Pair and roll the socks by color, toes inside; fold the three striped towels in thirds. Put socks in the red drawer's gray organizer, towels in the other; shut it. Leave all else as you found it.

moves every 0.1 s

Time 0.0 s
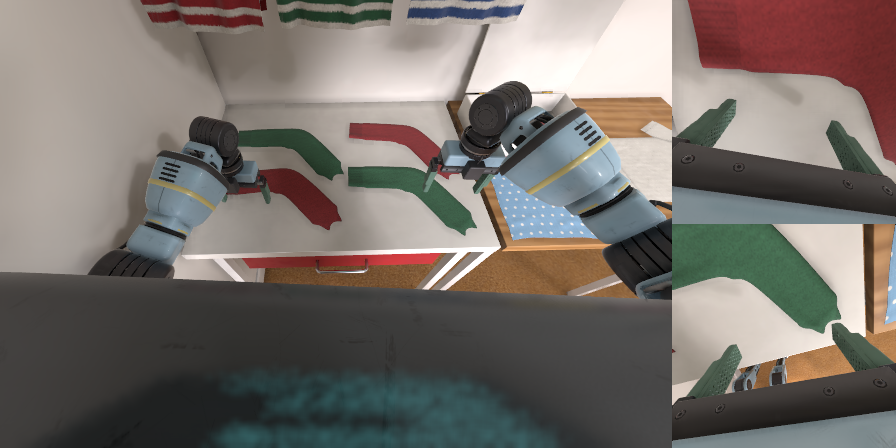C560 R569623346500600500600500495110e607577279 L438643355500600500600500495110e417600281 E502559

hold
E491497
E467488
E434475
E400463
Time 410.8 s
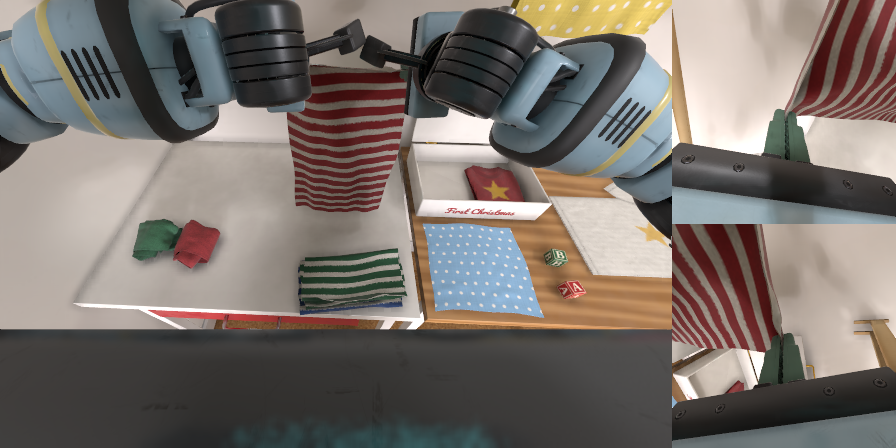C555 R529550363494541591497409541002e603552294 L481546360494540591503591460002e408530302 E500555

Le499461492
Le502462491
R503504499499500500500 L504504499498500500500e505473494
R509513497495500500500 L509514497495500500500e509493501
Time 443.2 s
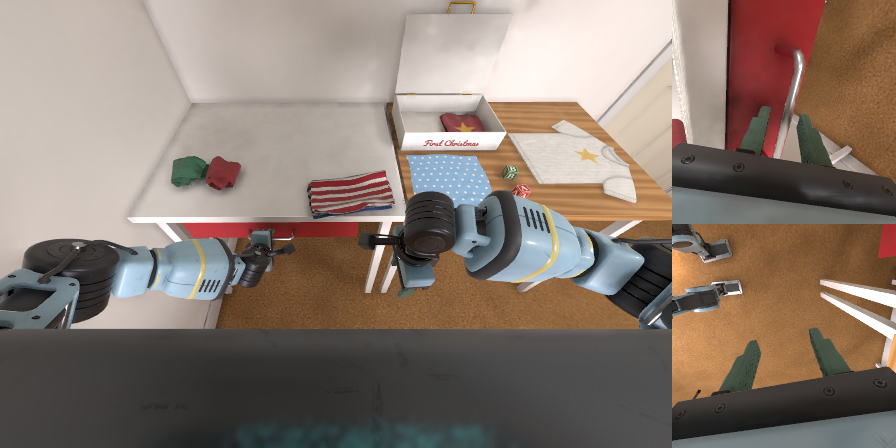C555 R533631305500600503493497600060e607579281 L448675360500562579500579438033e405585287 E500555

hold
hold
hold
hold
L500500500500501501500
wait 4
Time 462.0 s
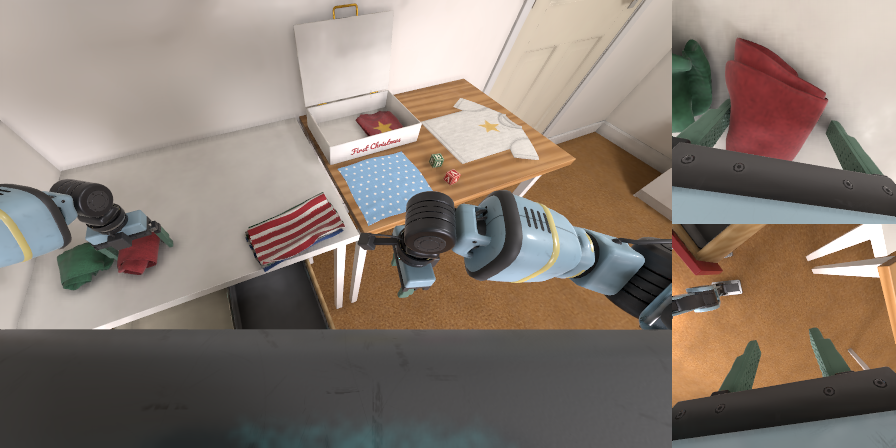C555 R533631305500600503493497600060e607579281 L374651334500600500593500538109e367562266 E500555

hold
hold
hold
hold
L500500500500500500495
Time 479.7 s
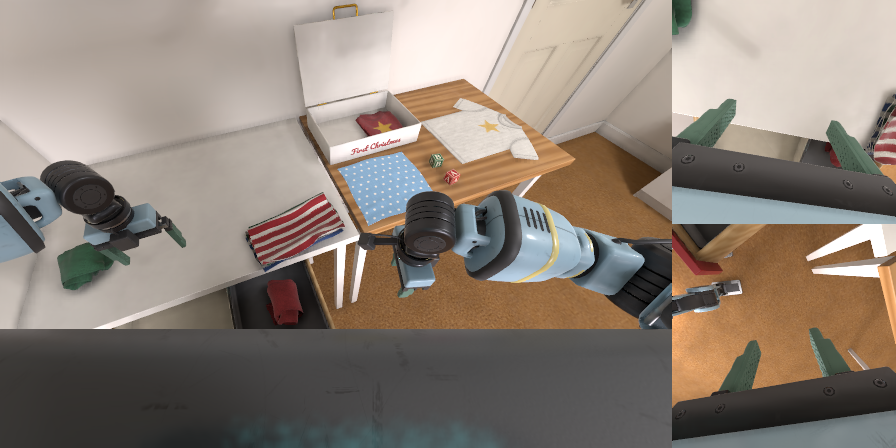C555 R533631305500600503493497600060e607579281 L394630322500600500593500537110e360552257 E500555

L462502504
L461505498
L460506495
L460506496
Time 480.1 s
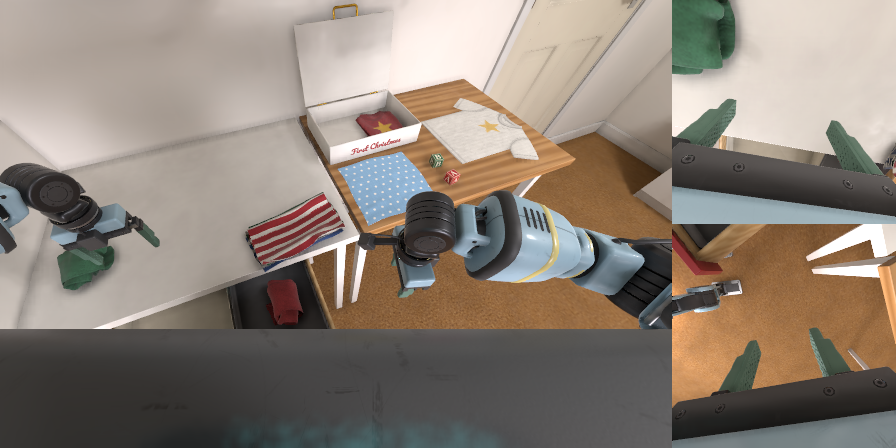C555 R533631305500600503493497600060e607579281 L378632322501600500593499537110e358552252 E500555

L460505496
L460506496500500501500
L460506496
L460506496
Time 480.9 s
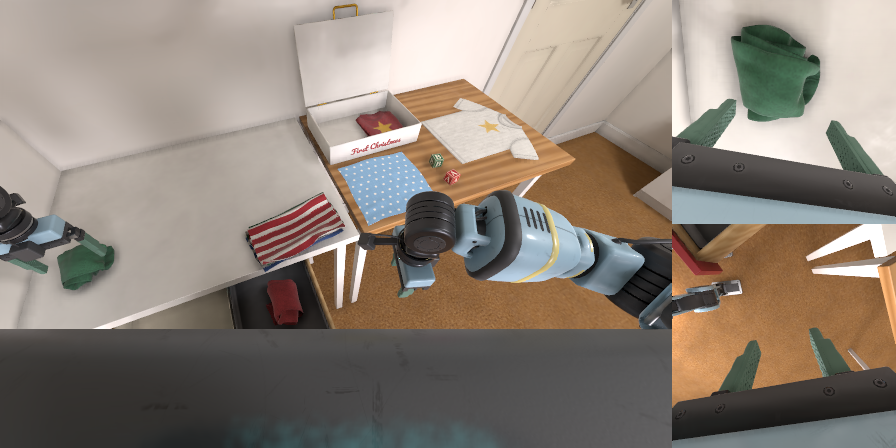C555 R533631305500600503493497600060e607579281 L346636319500600500593500537110e357553249 E500555

hold
hold
L496504502500498500490e502499505
L492508503500496500500
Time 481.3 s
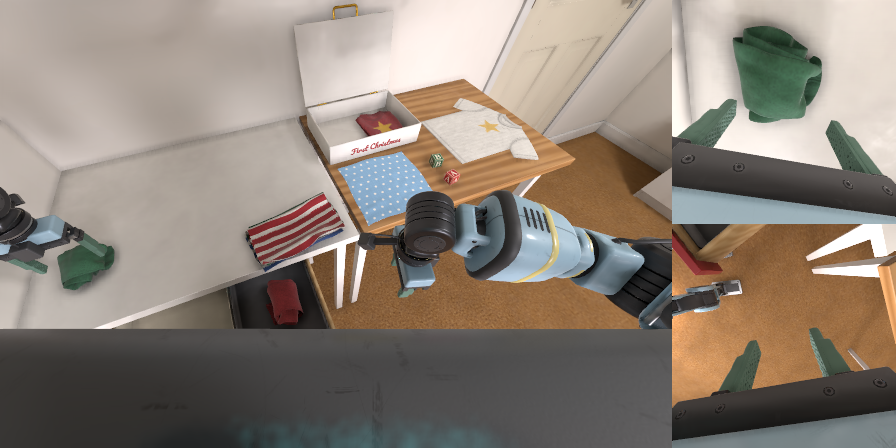C555 R533631305500600503493497600060e607579281 L345637320500600500592500538102e358553250 E500555

L490510505500495500500
L490511503500495500500
L490509504500496500500
L490509504500496501500
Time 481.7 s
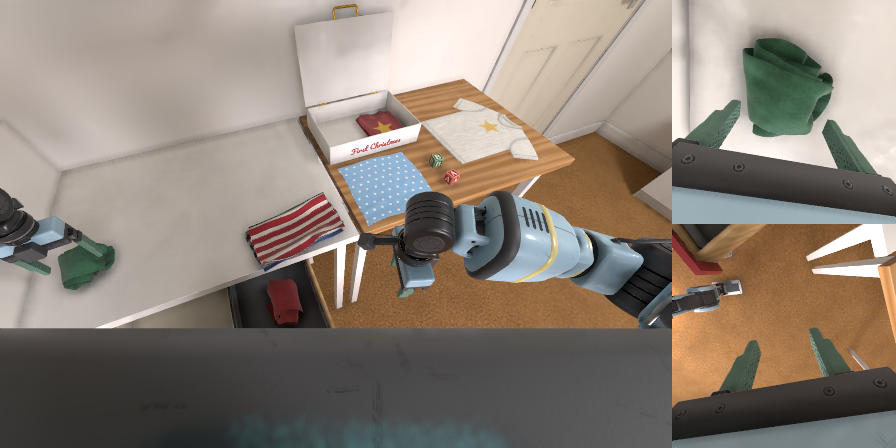C555 R533631305500600503493497600060e607579281 L341642322501600500589500545100e360555254 E500555

L494511503
L497511502
L499511501
L499511501
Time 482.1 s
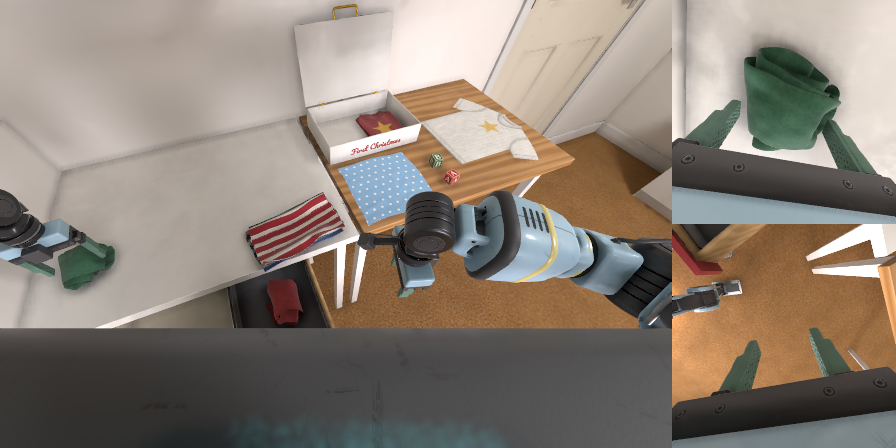C555 R533631305500600503493497600060e607579281 L339646323500600500588500547100e361558257 E500555

L499512501
L499511502
L500507501
hold
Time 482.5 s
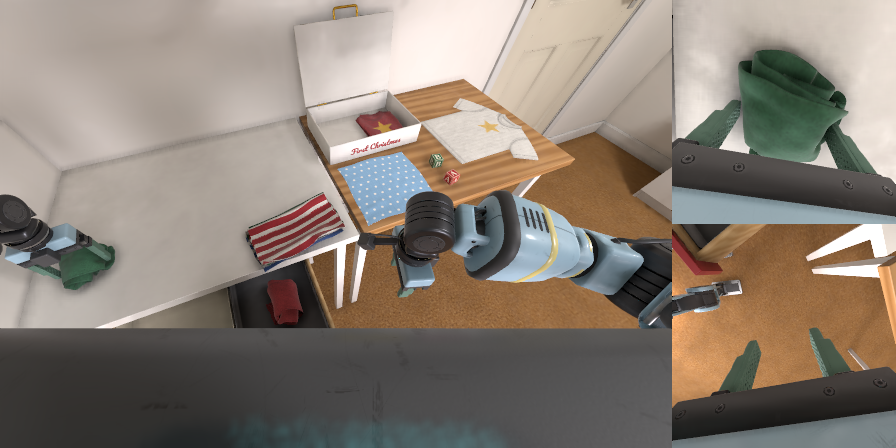C555 R533631305500600503493497600060e607579281 L339650323500600500588500547100e363561259 E500555

hold
L500499500500500500460
L500500500500500500460
L500500500500500500460
L500500500500500500490
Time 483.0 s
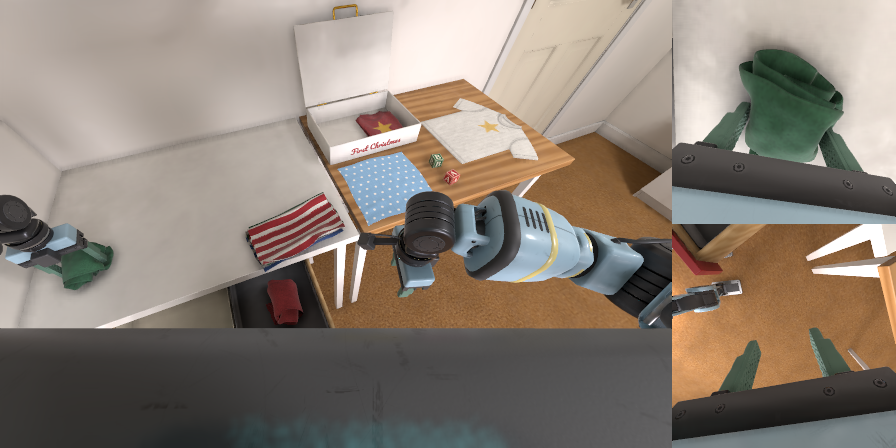C555 R533631305500600503493497600060e607579281 L339651323500600500588500547072e363561259 E500555

L500500500500500500490
L500500500500500500490
L500500500500500500490
L500500500500500500490
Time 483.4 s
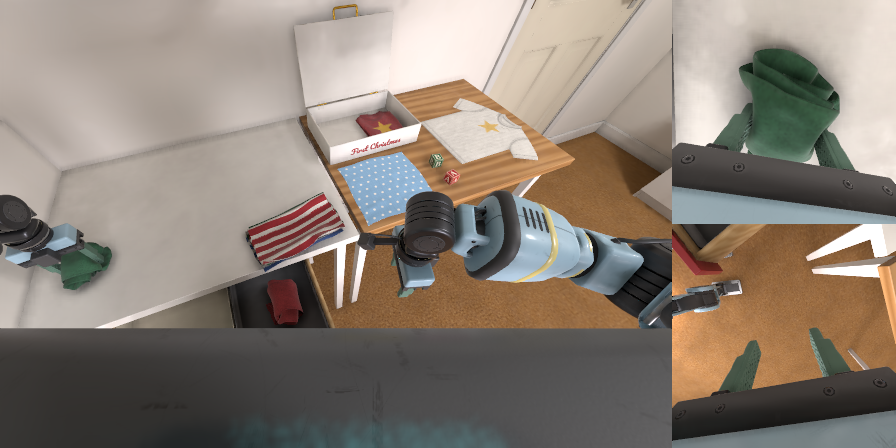C555 R533631305500600503493497600060e607579281 L339651323500600500588500547066e363561259 E500555

L500500500500500500490
L500500500500500500490
L500500500500500500490
hold
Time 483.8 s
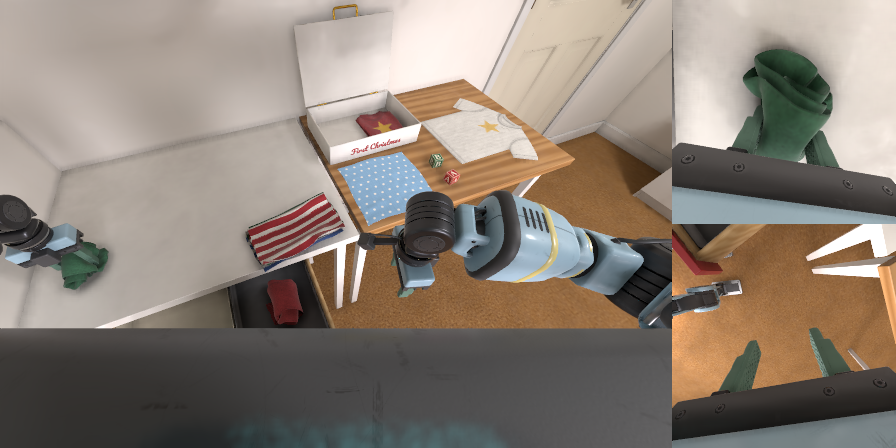C555 R533631305500600503493497600060e607579281 L339651323500600500588500547043e363561259 E500555

L500500500500500500497
hold
hold
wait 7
L502490500
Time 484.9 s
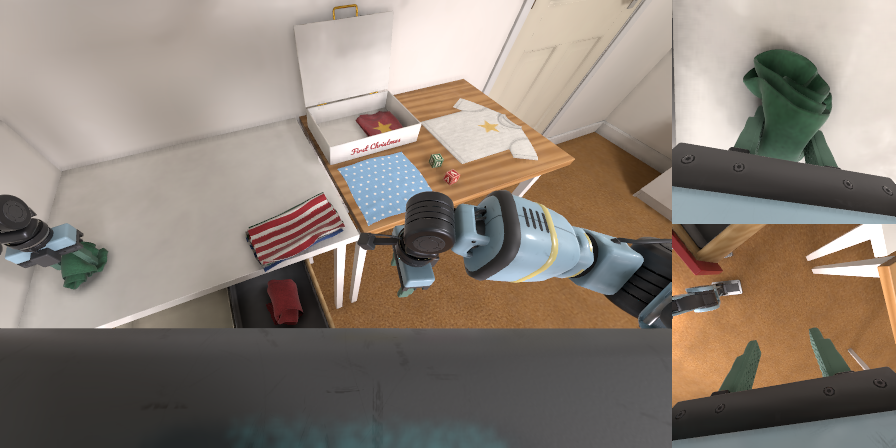C555 R533631305500600503493497600060e607579281 L339650323500600500588500547041e363561259 E500555

L503479501
L503474501
L504475501
L505475501
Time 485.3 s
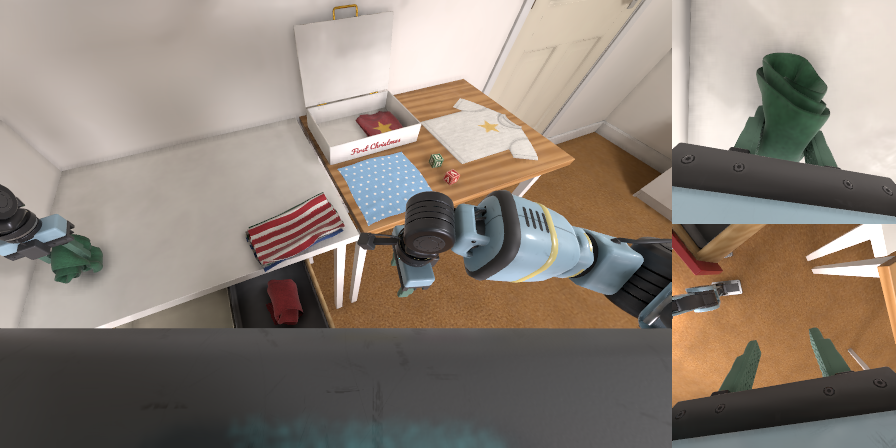C555 R533631305500600503493497600060e607579281 L340641324500600500589500546040e360556256 E500555

L507476501
L517483500500503499500
L528490501500506499500
L534493500500508500500e497492495
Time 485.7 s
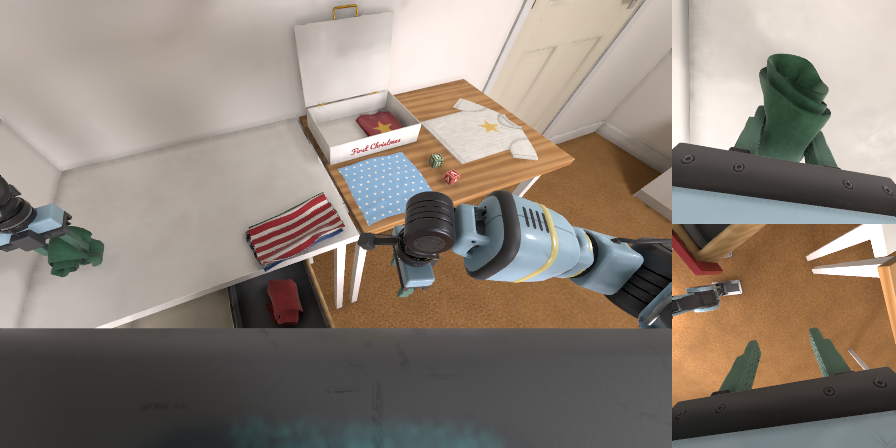C555 R533631305500600503493497600060e607579281 L347633324500600500590500543040e358553252 E500555

L535493500500509500500
L535493500500508500500
L535494499500508500500
L535494499500508499500
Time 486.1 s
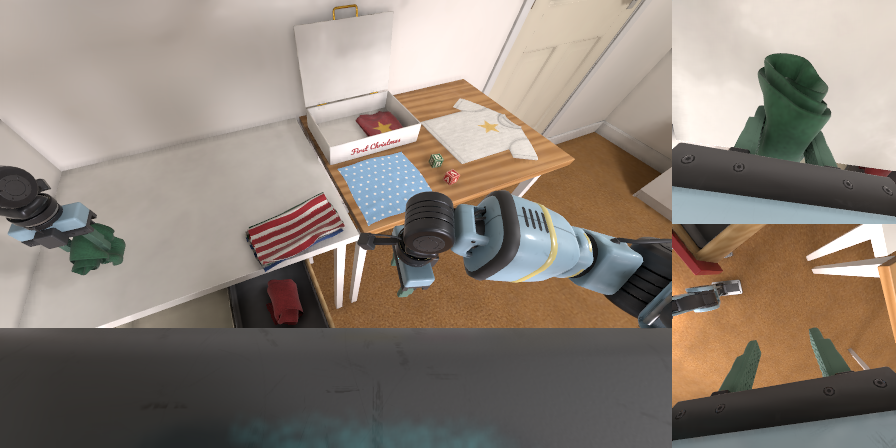C555 R533631305500600503493497600060e607579281 L362630323499600500595500531040e357550251 E500555

L535494499500508499500
L535493500499508500500
L535493500500508500500
L535493500500508500500
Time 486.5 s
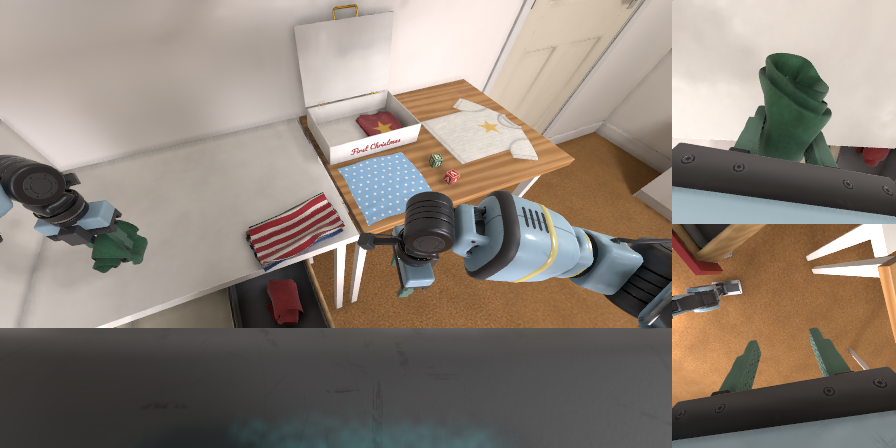C555 R533631305500600503493497600060e607579281 L377627323500600500598500519040e358551252 E500555

L535494498500509499500
L535496495500511499500
L533500490499513500500e501499504
L532501487500514500500e501498504
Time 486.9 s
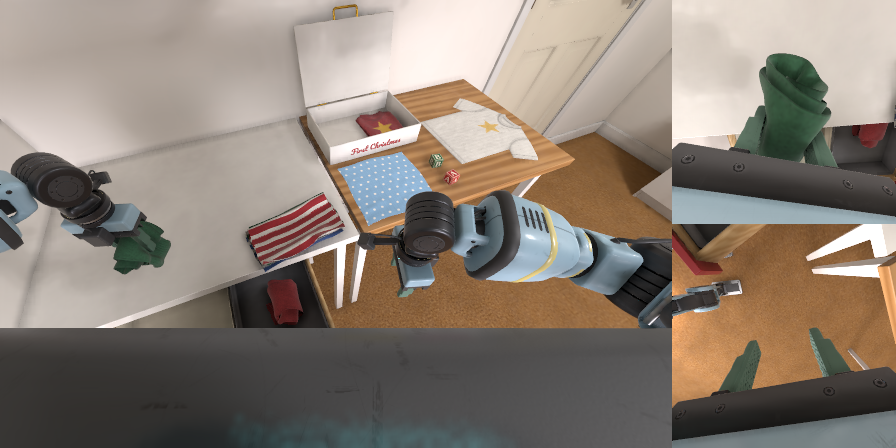C555 R533631305500600503493497600060e607579281 L392626320500600500600500503040e359551254 E500555

L532500487500515500500
L532500486500515500500
L532502486500514500500
L533501487499514499500
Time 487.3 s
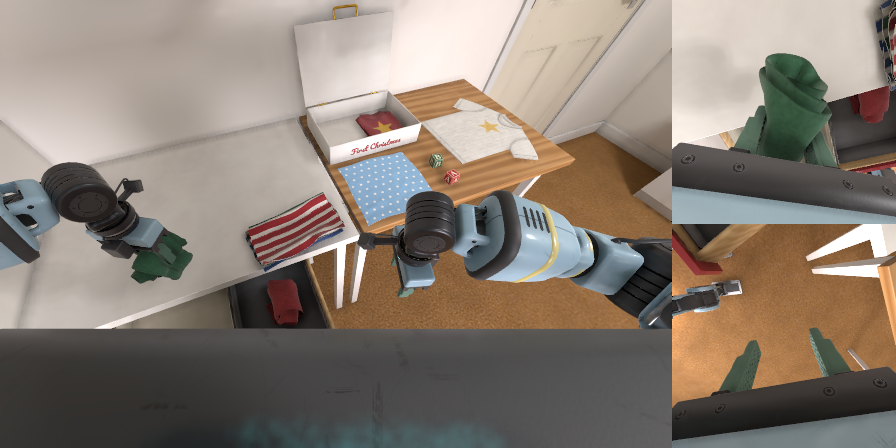C555 R533631305500600503493497600060e607579281 L406626314500600500598500481040e359551256 E500555

L533501487499515500500
L533501487500515500500
L532501487500514500500
L532500487500514500500
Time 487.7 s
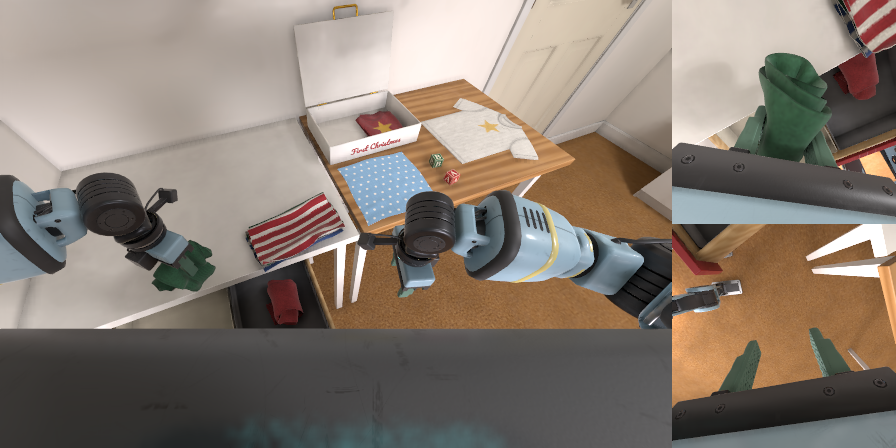C555 R533631305500600503493497600060e607579281 L420626308500600500592500461040e362554261 E500555

L532501486500514500500
L533501486500515499500e510503517
L533501487500515499500
L533500487500514500500
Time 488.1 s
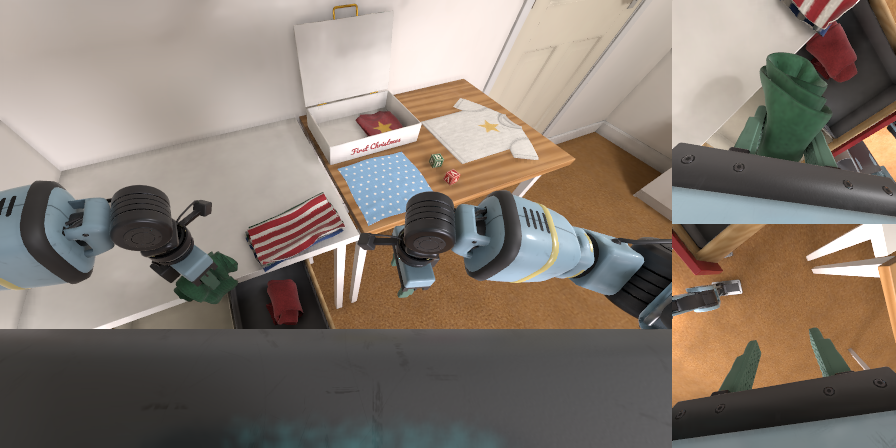C555 R533631305500600503493497600060e607579281 L433626302500600500581500441040e366556268 E500555

L532502487499514500500
L527511487499514500500
L521520487499515500500
L519525487499515499500
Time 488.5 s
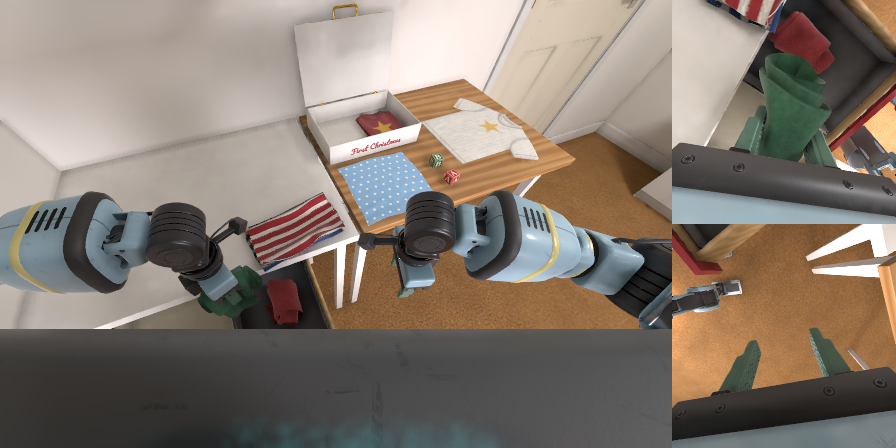C555 R533631305500600503493497600060e607579281 L445631296500600499567499425040e373561275 E500555

L519525487499514499500
L519524487499514499500
L519524487499515499500
L519524487499515499500e517514510
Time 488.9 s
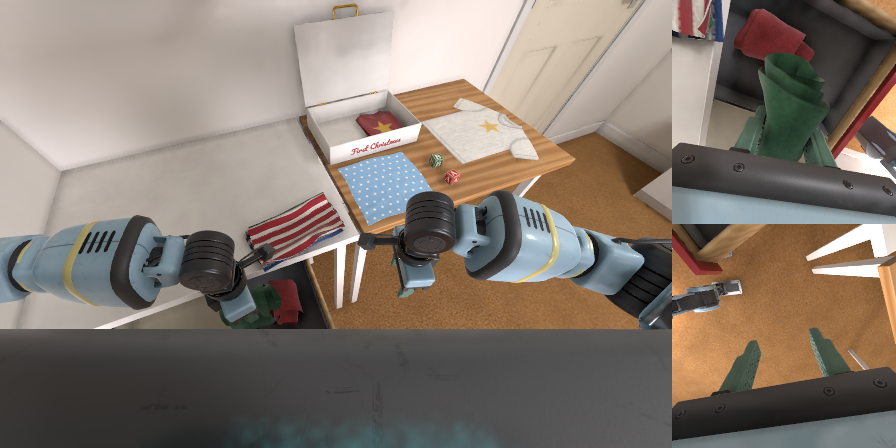C555 R533631305500600503493497600060e607579281 L452640291501600498551497414040e379568278 E500555

L518523487499513499500e517513510
L511514493500508500500
L504505498500503500500
L500500500
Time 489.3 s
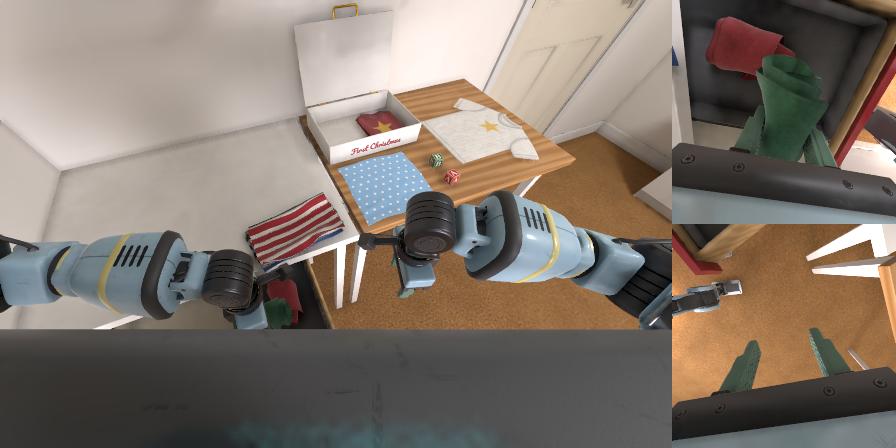C555 R533631305500600503493497600060e607579281 L458648287501600497537496407040e384571281 E500555

hold
hold
hold
hold
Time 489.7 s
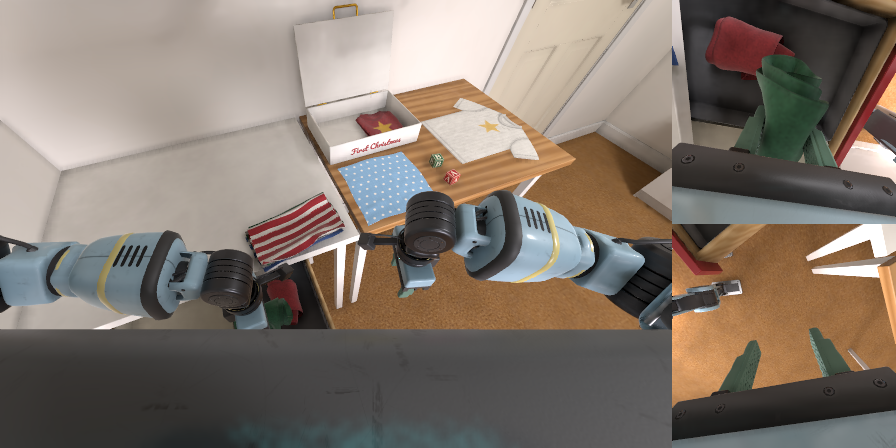C555 R533631305500600503493497600060e607579281 L458648287501600496537496407040e384571281 E500555

hold
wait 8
L500505500
L500511499
L500514499
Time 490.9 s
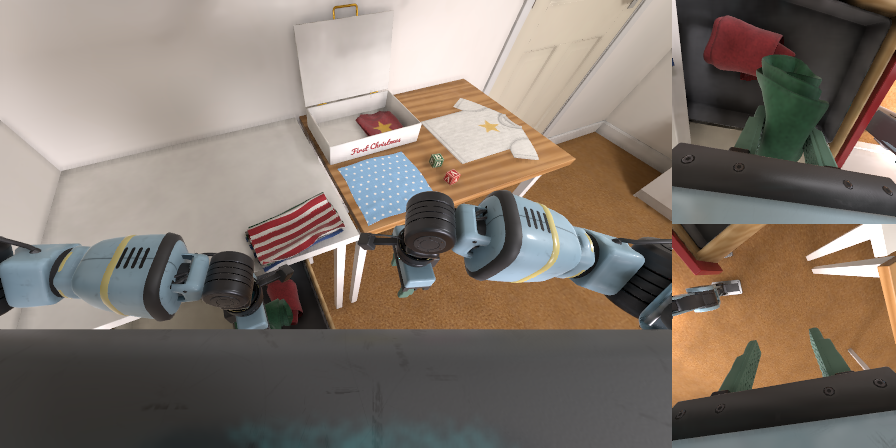C555 R533631305500600503493497600060e607579281 L458650287501600496537496407040e384573281 E500555

L500513500
L500513500
L500514499
L500513499
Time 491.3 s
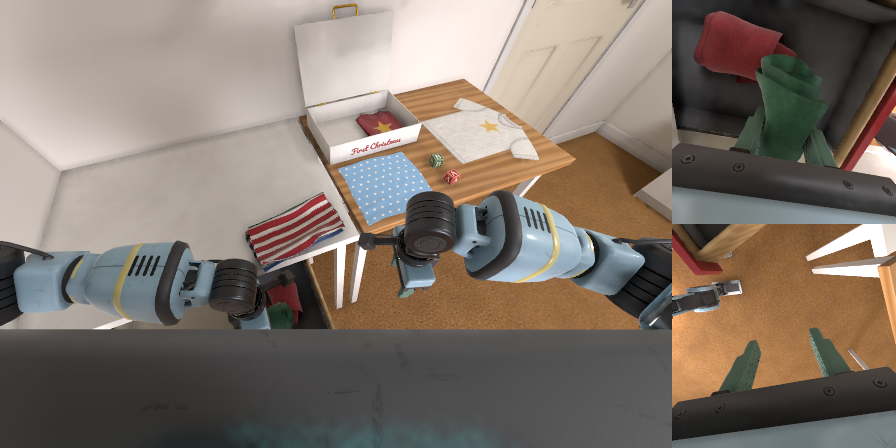C555 R533631305500600503493497600060e607579281 L458656287501600496537496407040e385575280 E500555

L500513500
L500513500
L501513499
L502512496
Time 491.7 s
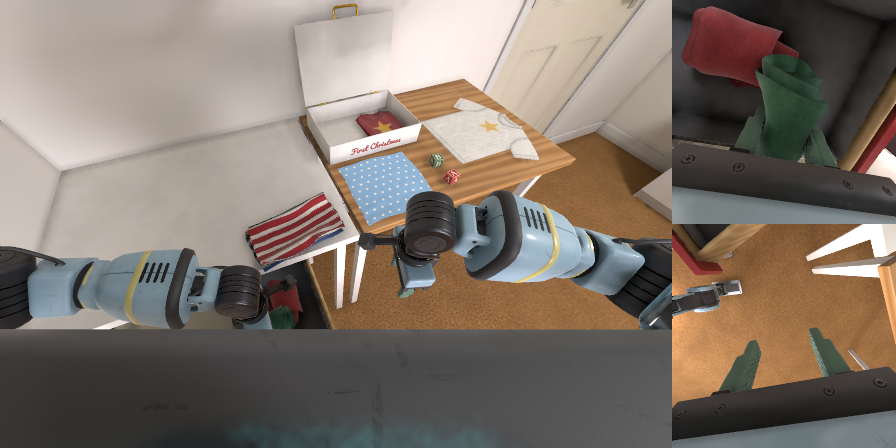C555 R533631305500600503493497600060e607579281 L458661287501600496537496407040e387578279 E500555

L503511493499500500500
L503510492498500499500
L503510492
L503510492499500499500
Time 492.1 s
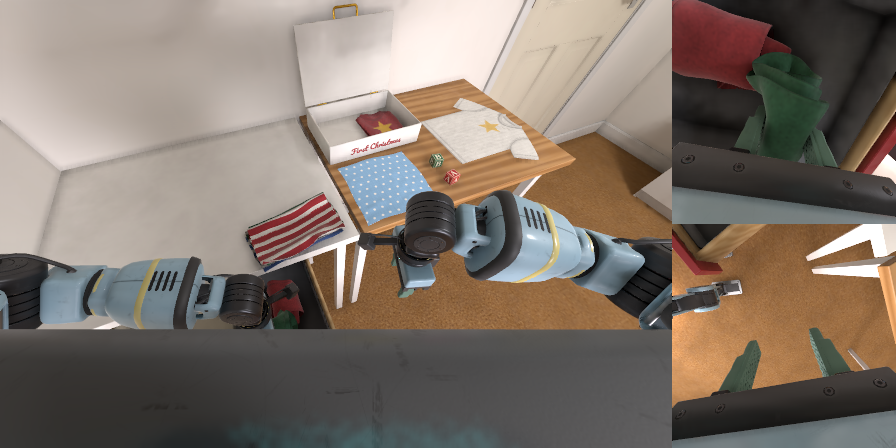C555 R533631305500600503493497600060e607579281 L459666283502600494537494407040e388581278 E500555

L503510492499500499500
L503511492498500499500
L504511492
L504509492499500500500e505504501
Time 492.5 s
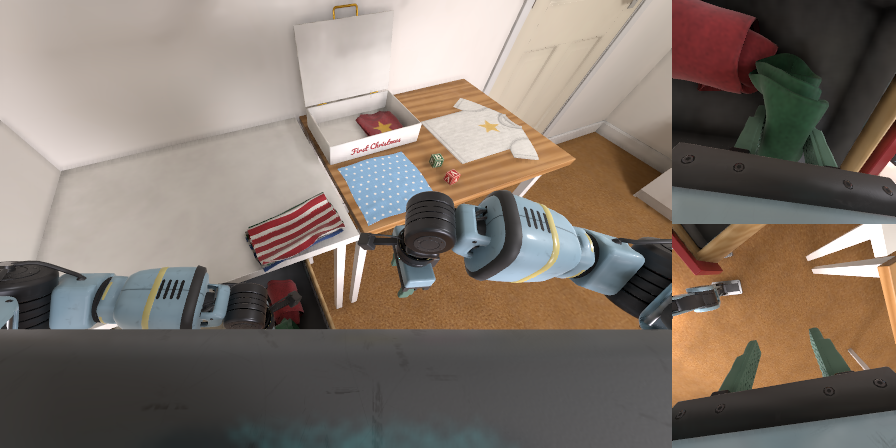C555 R533631305500600503493497600060e607579281 L461671280503600492537492408040e389584277 E500555

L503508492499500500500
L503508493499500499500
L503509492498500499500
L503508492
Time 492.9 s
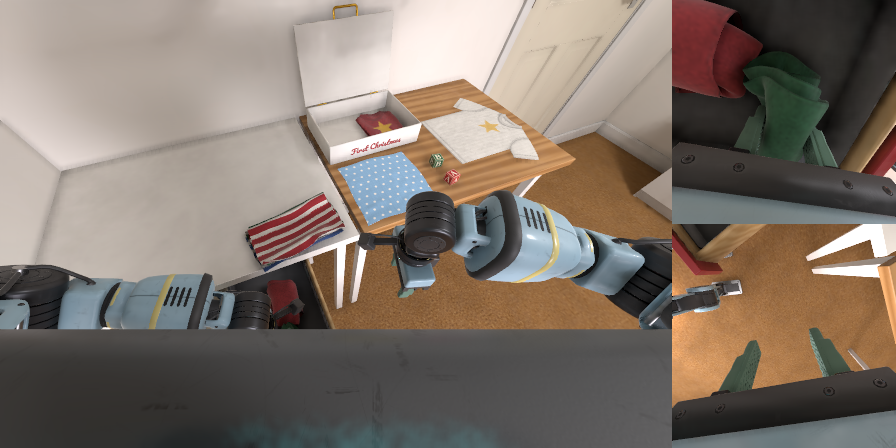C555 R533631305500600503493497600060e607579281 L462674277504599490537489408040e391586277 E500555

L503508493
L503509493499500500500
L503508493
L502505495499500499500
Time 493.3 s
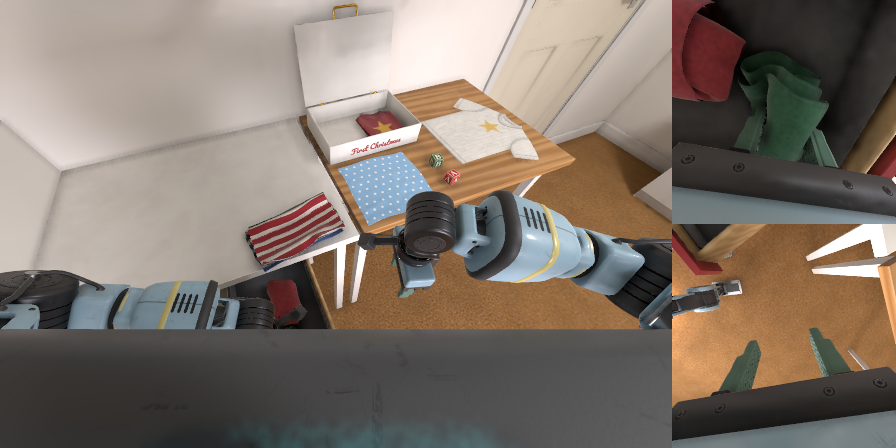C555 R533631305500600503493497600060e607579281 L463677274504599489537489408041e393589276 E500555

hold
hold
hold
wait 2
L500500498499500500540
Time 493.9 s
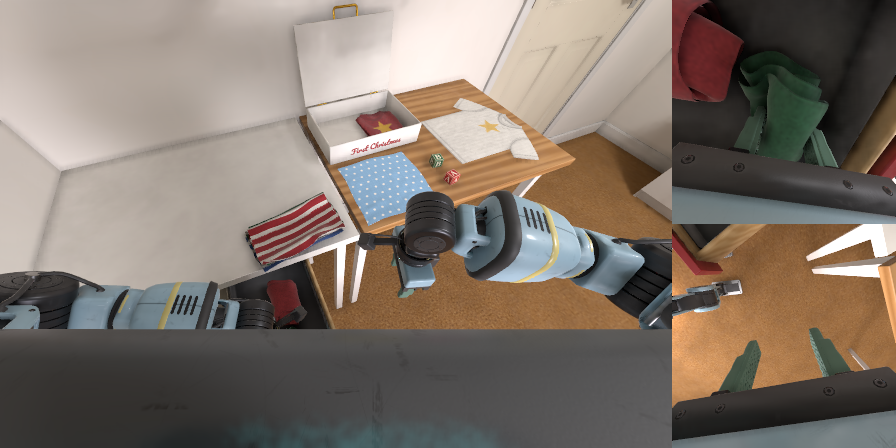C555 R533631305500600503493497600060e607579281 L464678274505599490537489408041e392589276 E500555

L500499499499500500540
L499498500499501500536
L499497502
L499496502
